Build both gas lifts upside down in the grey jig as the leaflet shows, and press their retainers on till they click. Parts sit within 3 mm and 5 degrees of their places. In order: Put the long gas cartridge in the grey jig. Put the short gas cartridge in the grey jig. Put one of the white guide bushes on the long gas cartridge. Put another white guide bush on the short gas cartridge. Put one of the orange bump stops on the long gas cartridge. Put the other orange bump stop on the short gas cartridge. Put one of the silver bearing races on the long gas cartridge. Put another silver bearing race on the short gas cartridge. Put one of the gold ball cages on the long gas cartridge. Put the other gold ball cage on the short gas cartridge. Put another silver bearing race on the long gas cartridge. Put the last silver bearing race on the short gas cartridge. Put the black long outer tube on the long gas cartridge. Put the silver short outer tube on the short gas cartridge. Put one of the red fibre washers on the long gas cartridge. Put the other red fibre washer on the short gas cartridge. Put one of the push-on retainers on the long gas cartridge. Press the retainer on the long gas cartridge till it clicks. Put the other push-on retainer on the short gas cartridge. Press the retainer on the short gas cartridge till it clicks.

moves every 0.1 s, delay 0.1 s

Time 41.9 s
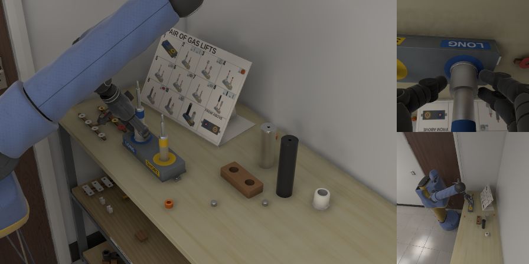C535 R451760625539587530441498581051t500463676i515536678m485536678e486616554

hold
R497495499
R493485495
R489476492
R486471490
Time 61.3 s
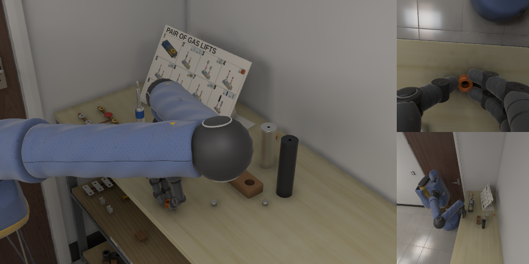C535 R478774552500600500441500581013t500482676i515517678m485519678e508654456

Rm500495499
hold
R499497500t500505498
R499492500
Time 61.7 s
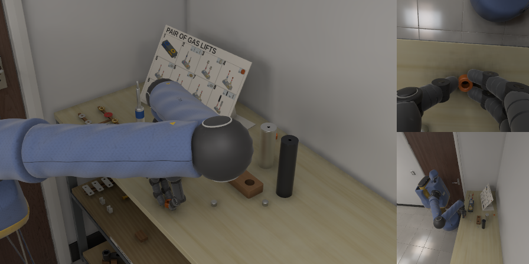C535 R478774552500600500441500581013t500482676i515516677m485519678e508654456

R499484502
R498476506i500496499m500495498
R496470512t500506498e497483505
R492464521m500494498e498475515
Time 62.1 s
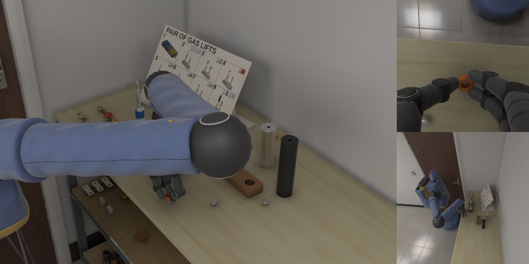C535 R477765555500600501441499581013t500482676i515516678m485519678e507649456

R488459528e498470525
R484457532i500495499e497469531
R481458534t500507497
R479461535
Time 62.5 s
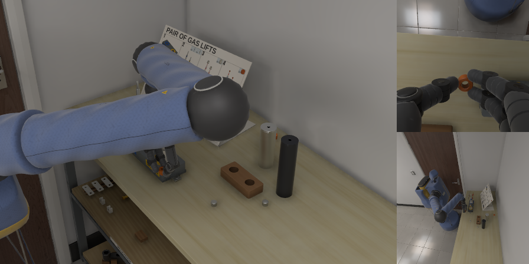C535 R472748567500600500441500581013t500482676i515516678m485519678e505635469

R479462537m500494498e490462536
R480462538e484455536
R482461540e484460535
R484463539e487472533
